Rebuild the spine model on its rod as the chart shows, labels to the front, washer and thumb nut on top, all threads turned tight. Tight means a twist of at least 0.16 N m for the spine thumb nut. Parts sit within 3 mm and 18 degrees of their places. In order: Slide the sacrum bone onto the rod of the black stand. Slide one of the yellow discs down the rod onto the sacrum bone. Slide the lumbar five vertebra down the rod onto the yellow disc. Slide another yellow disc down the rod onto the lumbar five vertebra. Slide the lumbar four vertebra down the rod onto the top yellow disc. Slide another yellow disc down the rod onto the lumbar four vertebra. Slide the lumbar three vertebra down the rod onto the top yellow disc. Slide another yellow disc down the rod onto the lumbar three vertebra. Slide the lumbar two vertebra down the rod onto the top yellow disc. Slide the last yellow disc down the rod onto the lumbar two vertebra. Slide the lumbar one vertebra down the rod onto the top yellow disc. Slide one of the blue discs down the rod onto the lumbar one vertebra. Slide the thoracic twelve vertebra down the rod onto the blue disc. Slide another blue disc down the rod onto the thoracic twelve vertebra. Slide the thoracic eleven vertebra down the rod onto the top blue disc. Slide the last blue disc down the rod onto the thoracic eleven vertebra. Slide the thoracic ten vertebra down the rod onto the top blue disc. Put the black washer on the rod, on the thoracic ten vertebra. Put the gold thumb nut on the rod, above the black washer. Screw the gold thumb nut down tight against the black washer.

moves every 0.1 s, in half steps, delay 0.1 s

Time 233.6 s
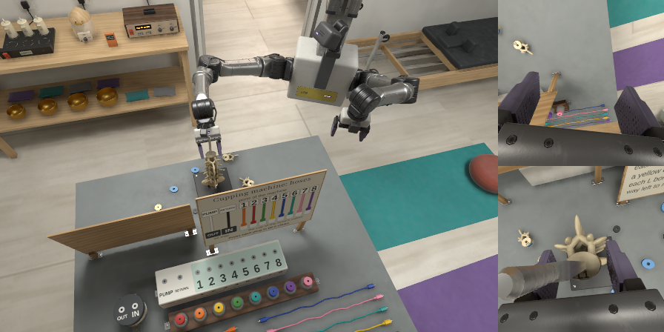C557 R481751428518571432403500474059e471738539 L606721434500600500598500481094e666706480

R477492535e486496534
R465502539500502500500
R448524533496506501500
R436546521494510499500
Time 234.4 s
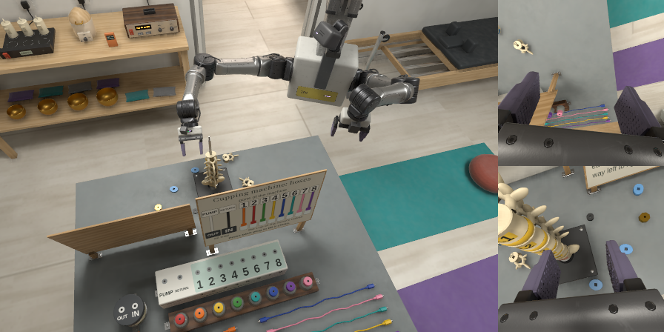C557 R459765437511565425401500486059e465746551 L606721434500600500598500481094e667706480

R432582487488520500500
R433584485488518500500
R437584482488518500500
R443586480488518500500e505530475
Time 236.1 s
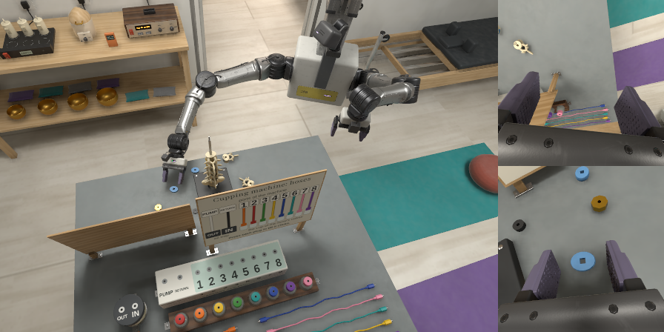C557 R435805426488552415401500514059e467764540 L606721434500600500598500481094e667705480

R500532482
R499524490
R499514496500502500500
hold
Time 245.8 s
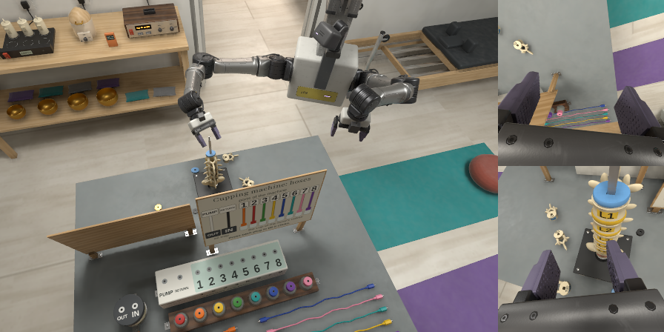C557 R480758449552557436423500436059e463750558 L606721434500600500598500481094e666706480

R514558528505446505500e506504473
R514558526505448507500e507508465
R512560527503448508500
R514560528503446508500
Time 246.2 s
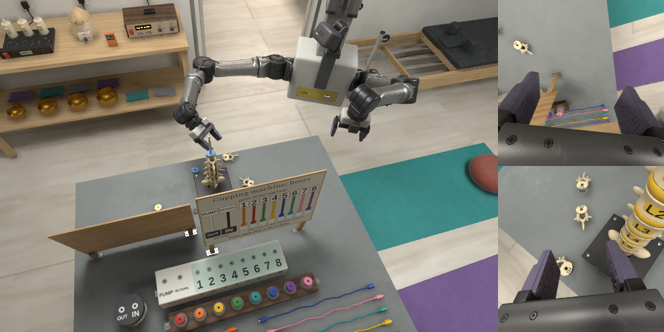C557 R483770456570561463454500411059e464753552 L606721434500600500598500481094e666706480

R514560526503446508500
R513558524503448508500
R513558524501448508500
R513558522499450508500
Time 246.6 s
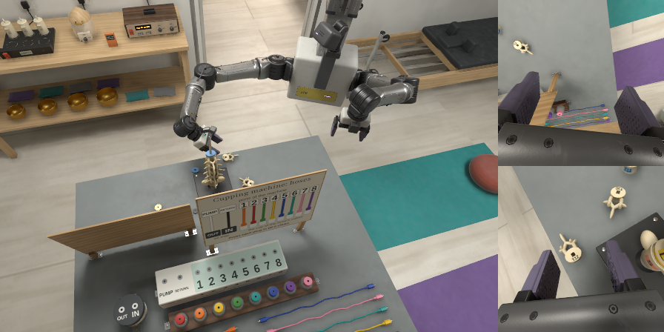C557 R486783461575566495493500400059e466756544 L606721434500600500598500481094e666706480

R513556520499454508500
R512552516501462506500e511508476
R510542511501472504500e509504481 Le502500498
R509532507498484502500
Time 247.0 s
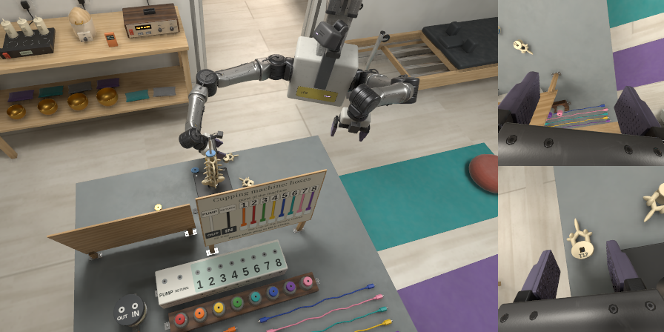C557 R489796466569569519527500404059e468759538 L606721434500600500598500481094e667705480

R505520505500492502500
R502506502
hold
hold
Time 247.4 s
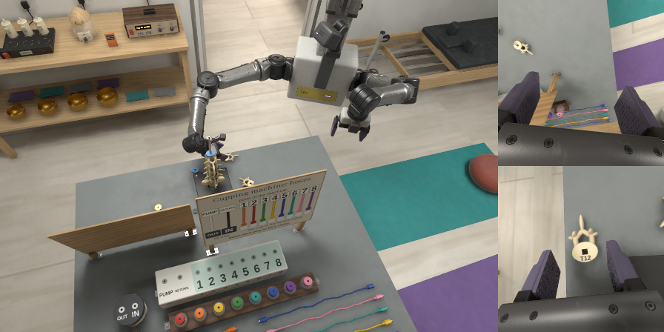C557 R490800467567570525535500406059e469760536 L606721434500600500598500481094e666706480

hold
R506512503498500500500
R515524504
R519534507
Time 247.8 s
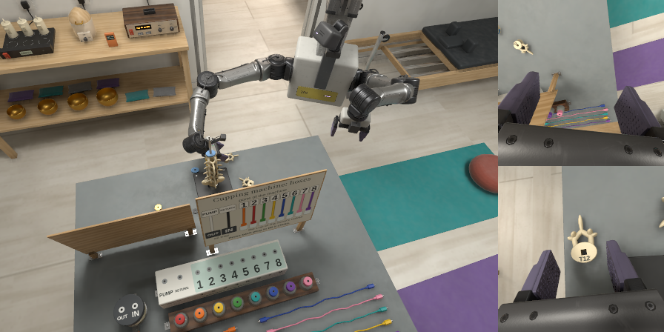C557 R491801467566571525535500406059e469760536 L606721434500600500598500481094e666706480

R519540507
R515536506
R508526503
R504514501
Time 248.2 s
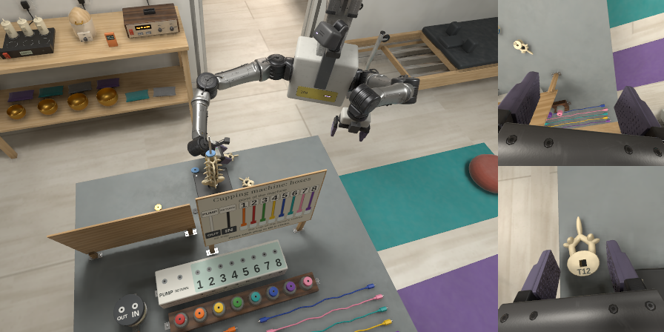C557 R495809468566571525535500406059e468763538 L606721434500600500598500481094e666706480

hold
hold
hold
R500500498500500502470
hold
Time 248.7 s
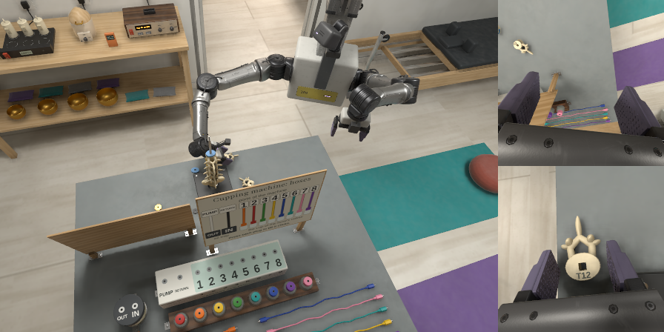C557 R495811469566571524535500406059e468764538 L606721434500600500598500481094e666706480

hold
hold
hold
hold
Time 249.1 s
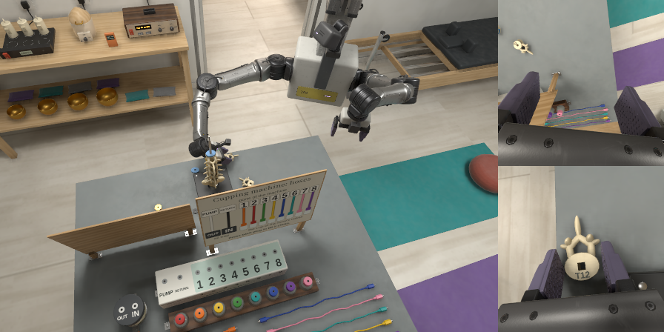C557 R495811468566571525535500406041e468764538 L606721434500600500598500481094e666706480

hold
hold
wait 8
R500484500
R500466500
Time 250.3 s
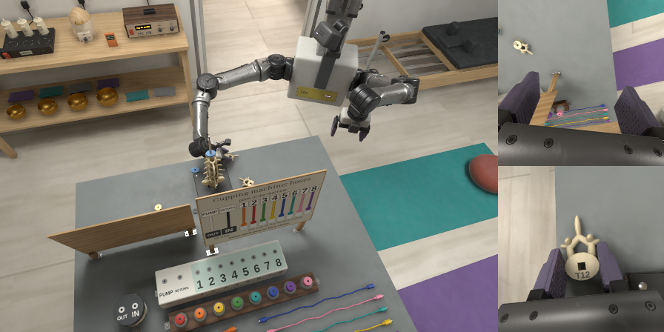C557 R495811469566571525535500406040e468764538 L606721434500600500598500481094e666706480

R498444498500502500500
R495424495500506500500e499466504
R493412491500516500500
R490406489500530498500
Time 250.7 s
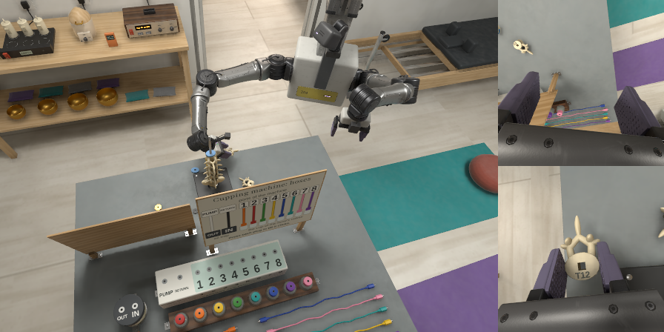C557 R495797468567571522532500405040e468759539 L606721434500600500598500481094e666706480

R490400487500542498500
R488396484500548500500
R485394482500552500500
R485392482500554500500e494462531
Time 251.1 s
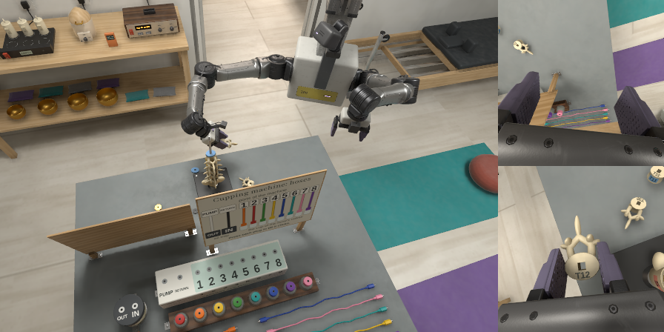C557 R492775465570571500499500400040e466753545 L606721434500600500598500481094e666706480

R485392482500554500500e498460527
R483392480500552498500e501464520
R483394480500552498500e502466518
R483394480500554500500e506460511
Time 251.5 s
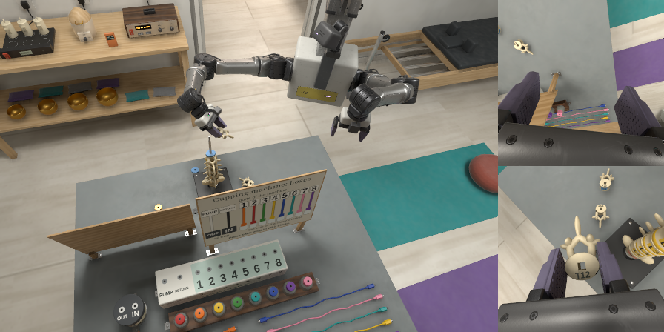C557 R488751460565571472460500408040e465745550 L606721434500600500598500481094e666706480

R483396478500554502500e511456505
R482396470500554500500e517452494
R482400456498554500500e523448479
R482410442498552500500e533442463
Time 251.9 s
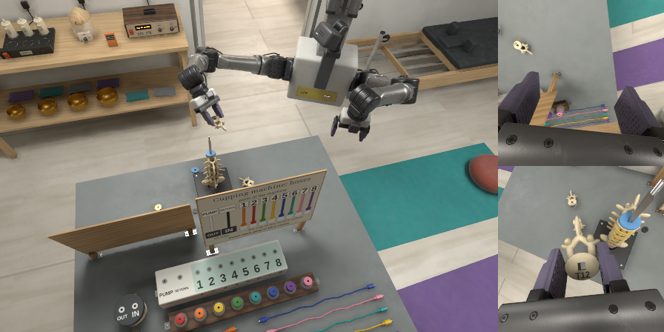C557 R484728455548571449427500432040e468735551 L606721434500600500598500481094e666706480

R486432425500550500500e542444450
R488456415500548500500e546452441
R491478417500538502500
R494494428500528502500
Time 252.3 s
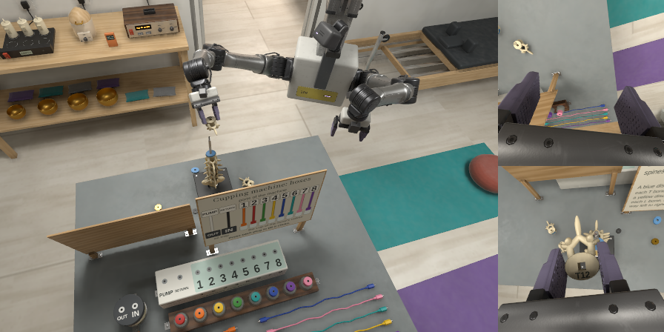C557 R481715438527571435407501463040e476723541 L606721434500600500598500481094e666706480

R496502444498516500500
R497506462498508500500
R497506480500504502500
R501502494
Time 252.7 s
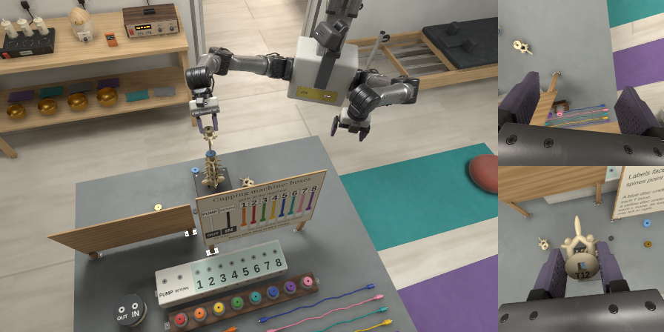C557 R480715428519571432404500473040e484720531 L606721434500600500598500481094e666706480

R500500500500500500500
hold
R500502500
R500510500
R500518500
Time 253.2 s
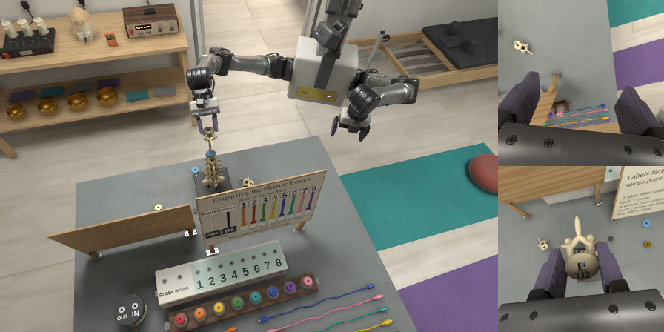C557 R481715428519571432404500473040e484720530 L606721434500600500598500481094e666706480

R500520500500500498500
R500518500
R500516500
R500512500
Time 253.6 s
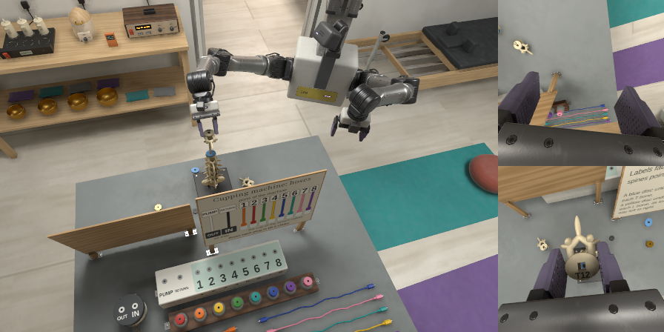C557 R481719428519571432404500473040e482722531 L606721434500600500598500481094e666706480

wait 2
R500500500
hold
R500502500
R500512500
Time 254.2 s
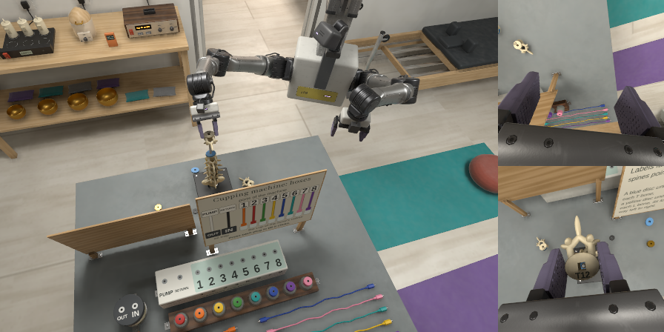C557 R480720428519571432404501473040e481723532 L606721434500600500598500481094e666706480

R500524500
R500536500
R500546500
R500562500
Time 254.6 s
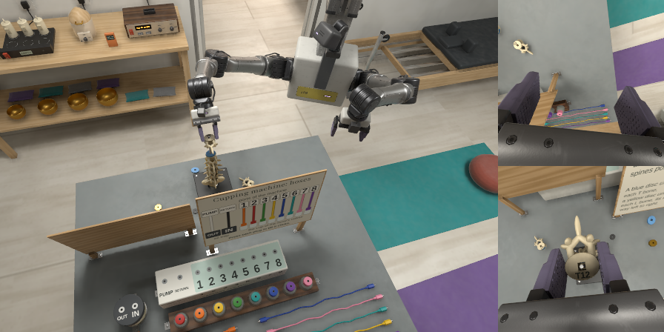C557 R480726428519571432404500473040e479726533 L606721434500600500598500481094e666706480

R500570500
R500562500e482524519
R500546500e489512512
R500530500
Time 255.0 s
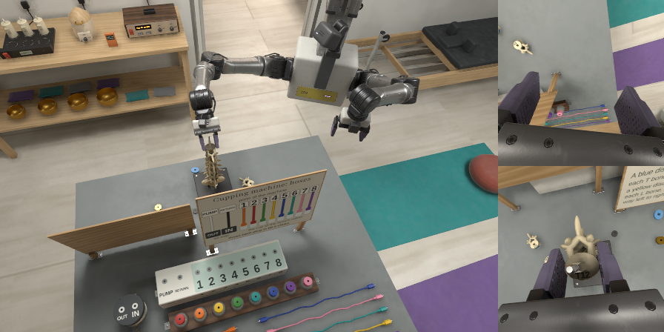C557 R481740428519571432404500473040e475732537 L606721434500600500598500481094e666706480

R500520500
R500510500
hold
hold
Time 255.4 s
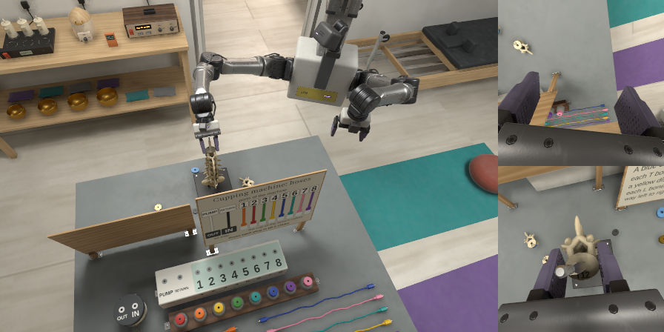C557 R481744428519571432404501473040e474733538 L606721434500600500598500481094e666706480

R500502500500500500518
hold
hold
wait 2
R500498500
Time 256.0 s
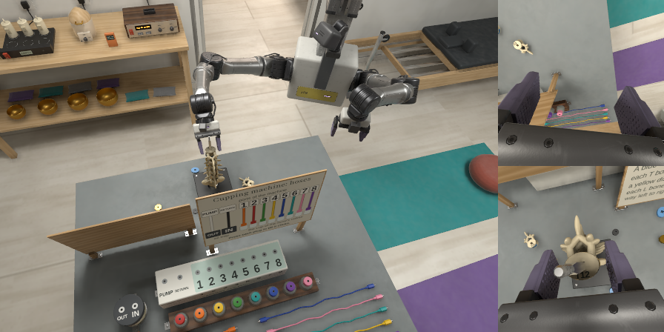C557 R481744428519571432404501473058e474733538 L606721434500600500598500481094e666706480

hold
hold
R499496506
R494490517
R486490534
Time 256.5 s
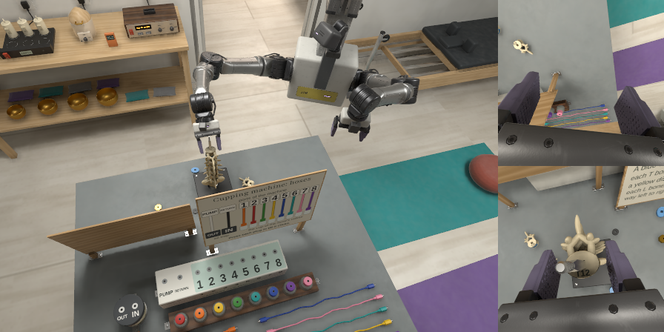C557 R480743429519571432404500473058e473733538 L606721434500600500598500481094e666706480

R477496552
R466514559498502500500
R457540556494506499500
R454564549492508497500
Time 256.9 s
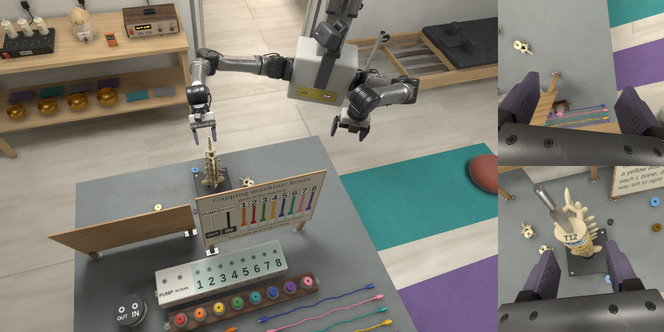C557 R474744440518570430403500475058e469736548 L606721434500600500598500481094e666706480

R455580542492508497500
R456588534490510497500
R458592530488510498500
R461594525490510497500
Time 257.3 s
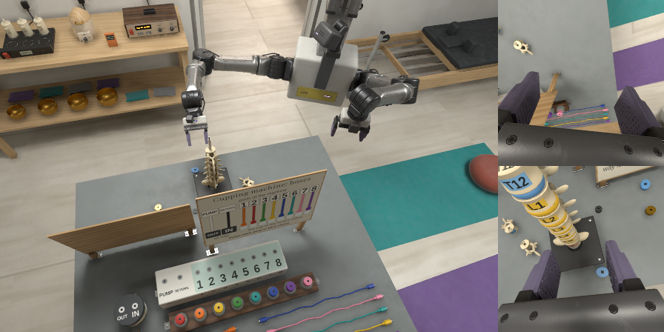C557 R465762448514564424402500482058e462747562 L606721434500600500598500481094e666706480

R466596521490510497500
R472598518488512498500e495528535
R480602515488512500500
R485594510490510499500
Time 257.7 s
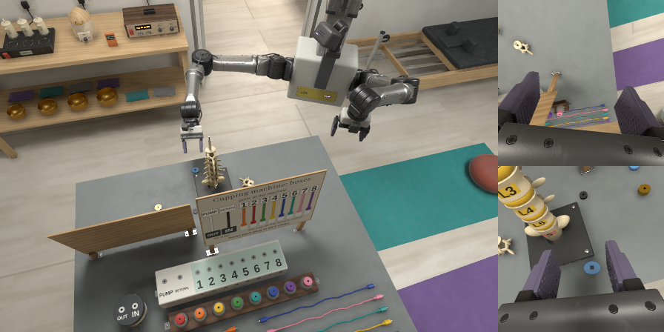C557 R458783453508556418400500490058e460756571 L606721434500600500598500481094e666706480

R489588508492508499500
R496568503494504501500
R498548502496502501500
R500526500
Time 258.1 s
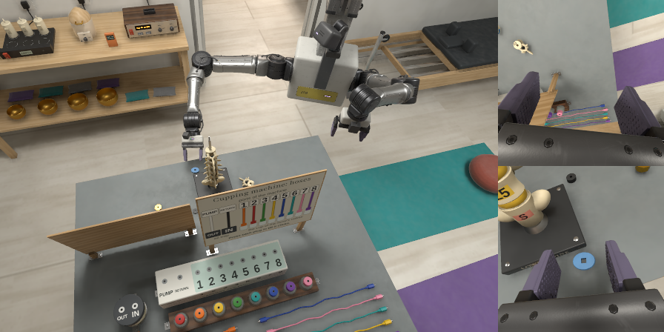C557 R456801454505552415400500495058e460760573 L606721434500600500598500481094e666706480

R500510500
R500502500
hold
hold
R501508492500504500500
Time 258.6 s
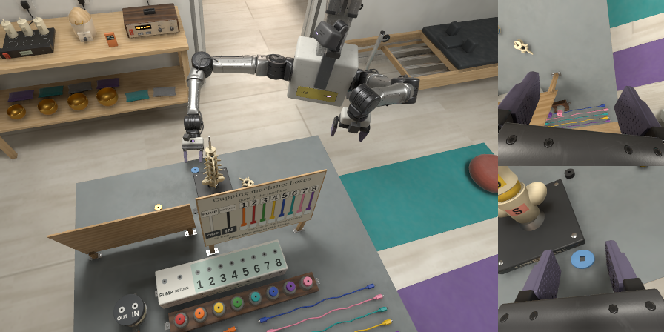C557 R456803454504551414400500495058e460761573 L606721434500600500598500481094e666706480

R504518483502506500500
R507528477502506500500
R505532475500506500500
R504530481
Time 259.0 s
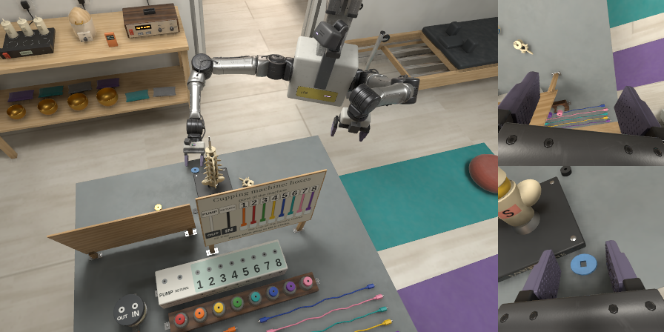C557 R457808450501552415400500499058e460761569 L606721434500600500598500481094e666706480

R501524490500502500500
R499514496
hold
R500500500
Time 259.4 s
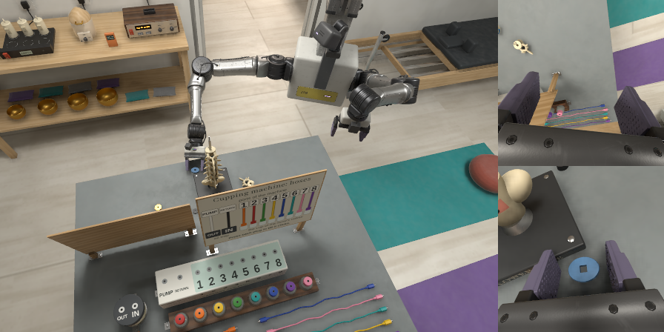C557 R457812448500552414400500500058e461761565 L606721434500600500598500481094e666706480

hold
R500500500500500500469
hold
hold
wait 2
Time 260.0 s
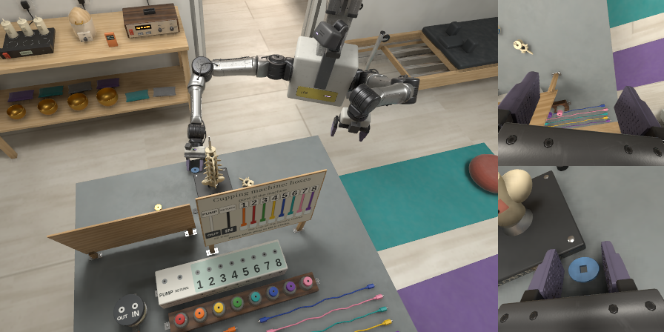C557 R457812448500552414400500500044e461761565 L606721434500600500598500481094e666706480

hold
hold
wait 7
R500486500
R500466500
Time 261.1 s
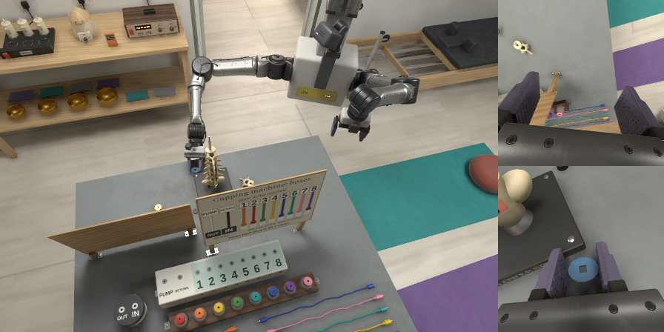C557 R457812448500552414400500500037e461761565 L606721434500600500598500481094e666706480

R502442498e500484512
R506422497e500480512
R509406495500496500500e500480512
R513396494500492500500e501478506
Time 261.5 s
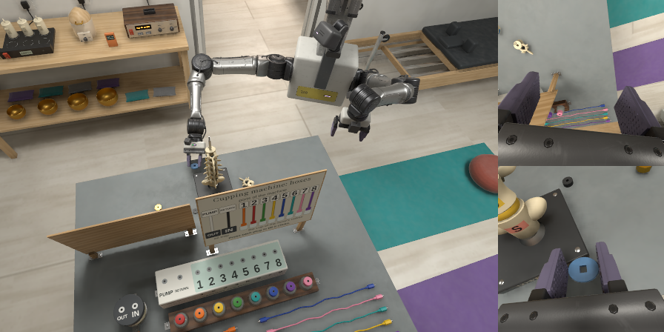C557 R458800448500552414400500500037e460759567 L606721434500600500598500481094e667706480

R515392492500492500500
R517392492500492500500
R519394491500490500500
R519392489500490500500
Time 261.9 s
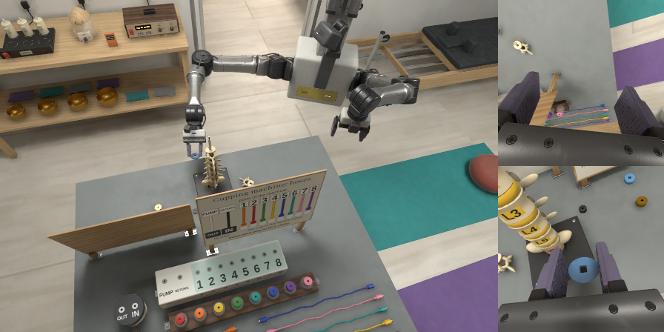C557 R461777446505552415400500495037e461754567 L606721434500600500598500481094e667706480

R519392489500490500500
R519394491500490500500e509460479
R519394491500490500500
R519392489500492500500
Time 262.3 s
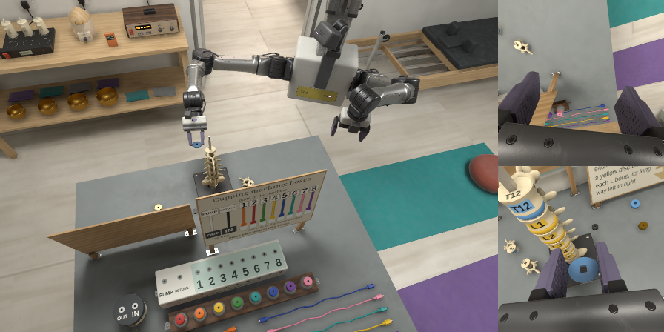C557 R465753444511552415401500487037e462747563 L606721434500600500598500481094e667706480

R520396487500492500500
R526396482500490500500
R530402472500490500500
R535412461498492500500e535446445
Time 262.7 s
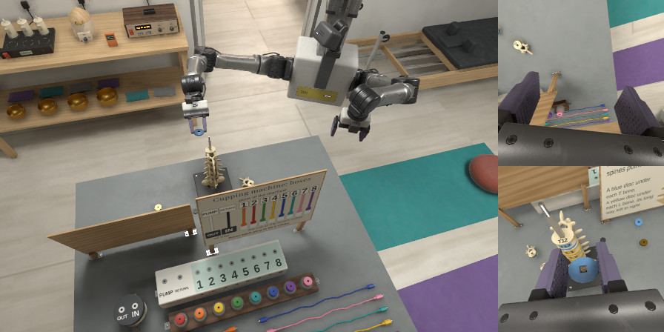C557 R470730442517552416402500480037e466738555 L606721434500600500598500481094e667706480

R540438450498494500500
R539464446500496500500
R532488455
R520498469500498500500
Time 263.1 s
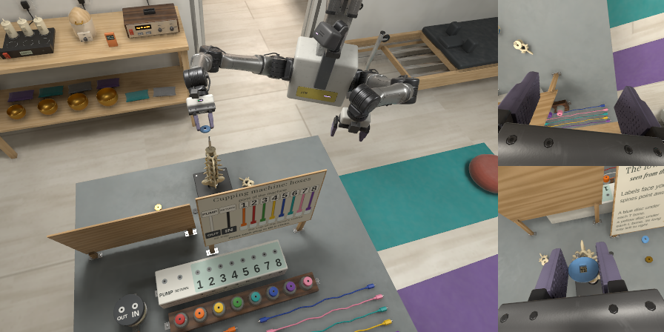C557 R478716431522552418403500475037e473728543 L606721434500600500598500481094e666706480

R508504485
hold
R500500500
hold
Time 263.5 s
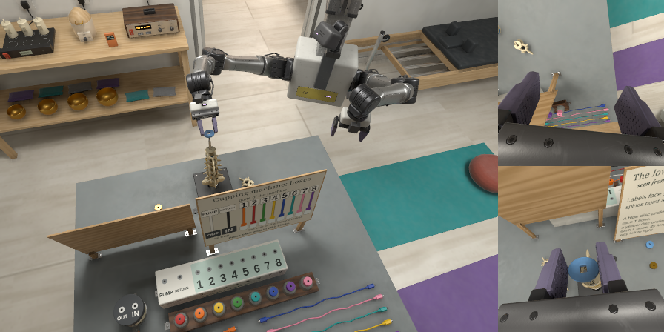C557 R481716427523552418404500474037e476727539 L606721434500600500598500481094e666706480

R500500500
R500508500498500500500
R500516500
R500520500
R500518500
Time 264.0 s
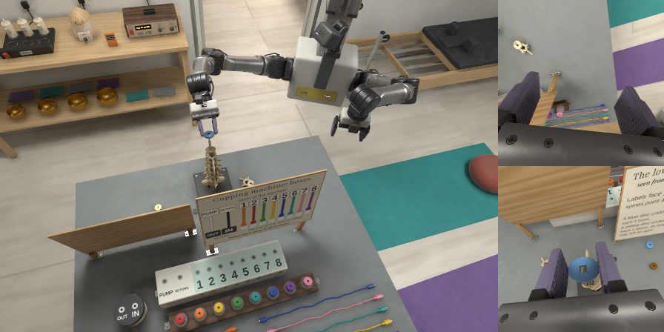C557 R481718427523552417404500474037e475728539 L606721434500600500598500481094e666706480

R500514500500498500500
R500510500
R500506500
hold
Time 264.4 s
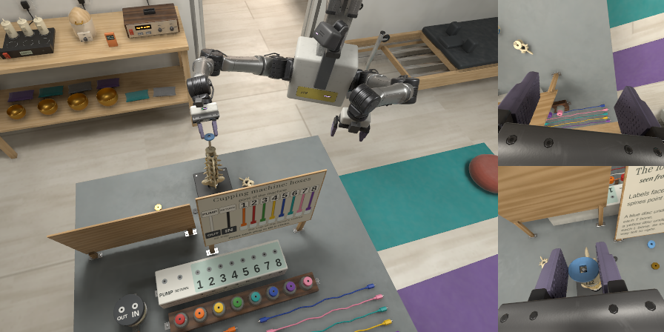C557 R481721427523551417404500473037e474730540 L606721434500600500598500481094e666706480

hold
hold
R500510500
R500522500
R500530500
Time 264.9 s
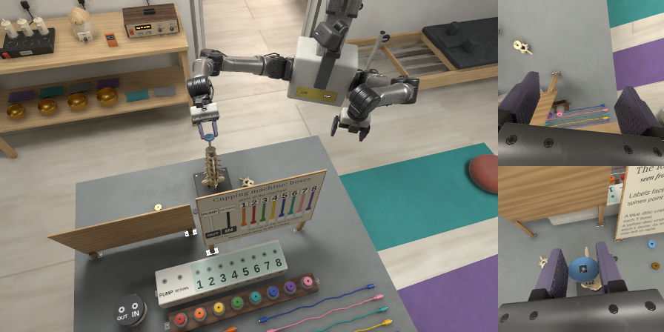C557 R481722427523551417404500473037e473731540 L606721434500600500598500481094e666706480

R500534502
R500544500
R500552500
R500544500
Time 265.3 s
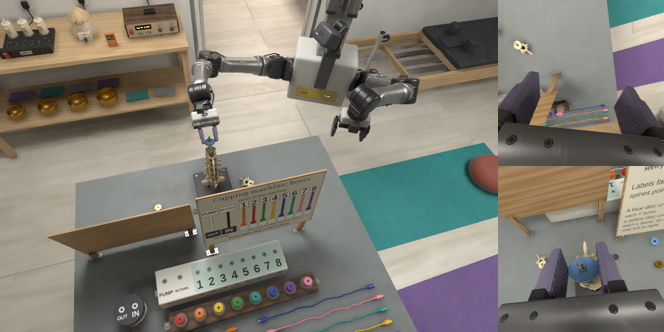C557 R481730427523551417404500473037e471734542 L606721434500600500598500481094e666706480

R500532500
R500522500e497500506
R500516500e497502508
R500508500e498502502
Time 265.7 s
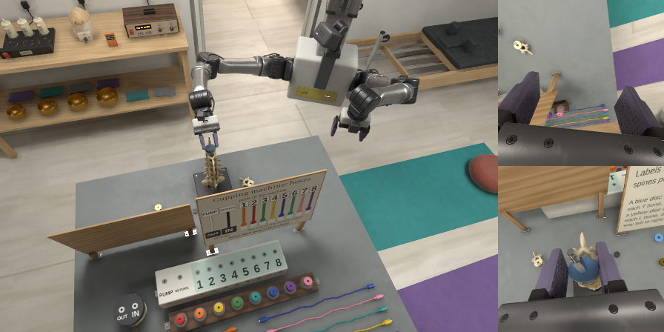C557 R481738427523551417404500473037e470737544 L606721434500600500598500481094e666706480

R500504500
hold
hold
R500500500500500500520
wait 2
